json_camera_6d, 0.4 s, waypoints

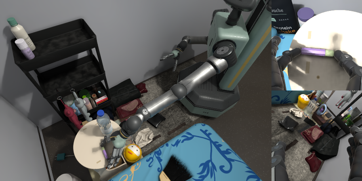R 286 -227 1403, -60 79 -16, -73 -61 -31, 126, tips 0 -75 145, 23 74 147, 0 74 147, -23 74 147. L -159 332 864, -64 72 29, -50 -67 55, 68, tips 0 45 145, 23 -78 145, 0 -40 147, -23 -77 145. Camera 1352, -2 -61 -80
{"right": {"position": [0.286, -0.227, 1.403], "rotation": [0.338, 0.066, -0.939, -0.728, -0.614, -0.306], "gripper": 0.126, "thumb": [0.000, -0.075, 0.145], "index": [0.023, 0.074, 0.147], "middle": [0.000, 0.074, 0.147], "ring": [-0.023, 0.074, 0.147]}, "left": {"position": [-0.159, 0.332, 0.864], "rotation": [-0.584, -0.207, -0.785, -0.502, -0.668, 0.550], "gripper": 0.068, "thumb": [0.000, 0.045, 0.145], "index": [0.023, -0.078, 0.145], "middle": [0.000, -0.040, 0.147], "ring": [-0.023, -0.077, 0.145]}}

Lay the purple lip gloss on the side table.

{"right": {"position": [0.286, -0.227, 1.402], "rotation": [0.338, 0.066, -0.939, -0.728, -0.613, -0.306], "gripper": 0.126, "thumb": [0.000, -0.075, 0.145], "index": [0.023, 0.074, 0.147], "middle": [0.000, 0.074, 0.147], "ring": [-0.023, 0.074, 0.147]}, "left": {"position": [-0.147, 0.314, 0.834], "rotation": [-0.584, -0.207, -0.785, -0.502, -0.667, 0.550], "gripper": 0.072, "thumb": [0.000, 0.049, 0.145], "index": [0.023, -0.089, 0.139], "middle": [0.000, -0.043, 0.146], "ring": [-0.023, -0.088, 0.139]}}
